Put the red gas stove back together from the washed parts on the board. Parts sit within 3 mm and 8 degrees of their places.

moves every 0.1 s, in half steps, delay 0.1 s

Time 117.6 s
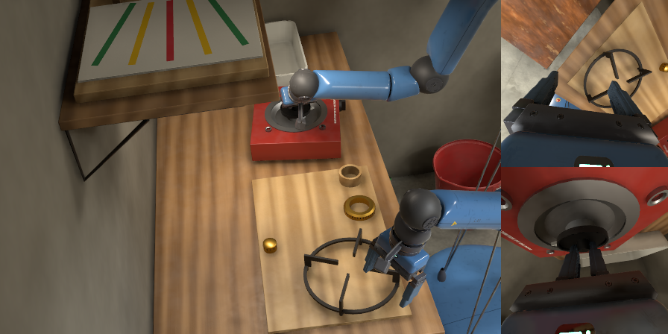C542 R498798647488574567401499483021e585759613 L538789472477597502440484578094e620761500

hold
hold
hold
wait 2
R500490500
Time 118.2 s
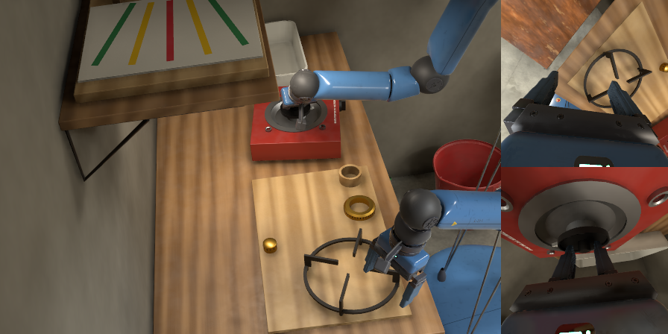C542 R498798647488574567401499483036e585759613 L538789472477597502440484578094e620761500

R500476500
R497464485498500502500
R494458460495502503500
R488468435488504508500
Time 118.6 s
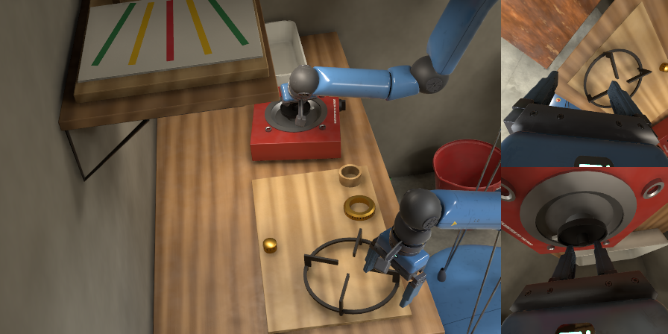C542 R498794646488574566401499483036e584758613 L538789472477597502440484578094e620761500

R486490416479508514500
R485504411474512517500
R485508420472512519500
R488510428470512519500
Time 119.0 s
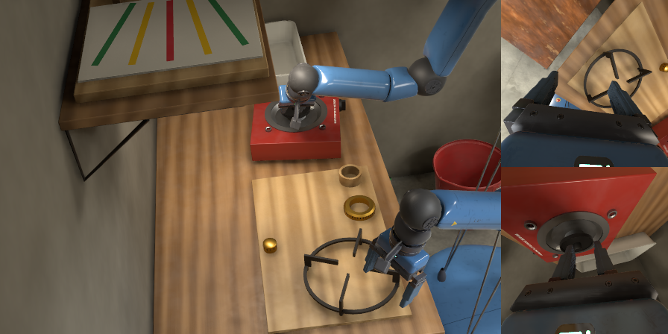C542 R495790629483581556401487490036e582757609 L538789472477597502440484578094e620761500

R489510431468512516500
R489508431468512516500
R487508430468512516500
R487510430469514514503
